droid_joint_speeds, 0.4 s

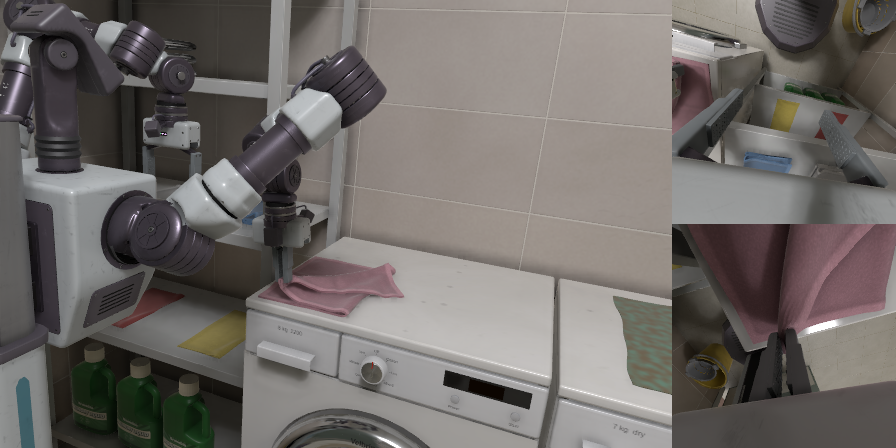R joints -29 142 42 141 -59 24 -1, 352 -263 38, 2 -10 -99, 0 -99 10, 8. L joints 155 10 -100 114 -57 58 -154, 309 -11 209, 0 0 -100, 0 100 0, 104. Torso joints 545. Camera -540 -722 445, 90 36 -26, 39 -92 8

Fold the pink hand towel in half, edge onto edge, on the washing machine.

[-0.64, 0.12, 0.73, 0.09, -0.61, -0.07, 0.42, 0.95, 0.00, -0.01, 0.01, 0.00, 0.00, 0.00, 0.01, 0.00, 0.000]
